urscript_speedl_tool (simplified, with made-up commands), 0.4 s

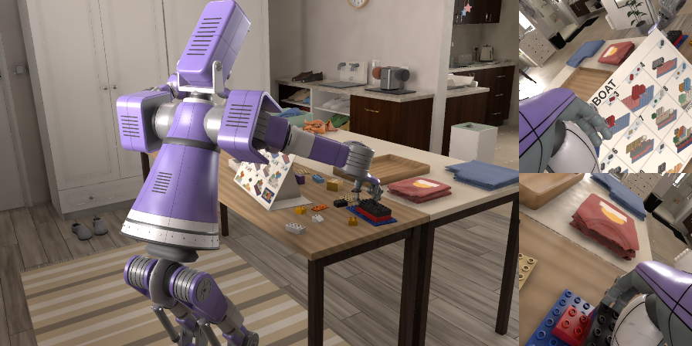R 384 653 1680, 0 100 0, 93 0 37, 58, tips 15 11 124, 24 83 125, 6 83 125, -10 43 56. L -118 385 1984, 0 100 0, -100 0 -3, 46, tips 15 -17 124, 23 -78 125, 6 -78 125, -10 -41 66. Base. Camera 1498, -1 30 95, 100 3 0

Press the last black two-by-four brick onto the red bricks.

right: speedl(in_tool([-0.001, 0.000, -0.012, 0.00, 0.00, 0.00]), a=5)
right: rq_move(140)
right: set_thumb([-0.004, -0.056, 0.010])
right: set_index([0.001, 0.025, 0.002])
right: set_middle([0.001, 0.024, 0.004])
right: set_ring([0.000, 0.000, 0.000])
left: speedl(in_tool([0.000, 0.000, 0.000, 0.00, 0.00, 0.00]), a=5)
left: rq_move(132)
left: set_thumb([0.000, 0.000, 0.000])
left: set_index([0.000, 0.000, 0.000])
left: set_middle([0.000, 0.000, 0.000])
left: set_ring([0.000, 0.000, 0.000])
set_base([0.000, 0.000, 0.000])
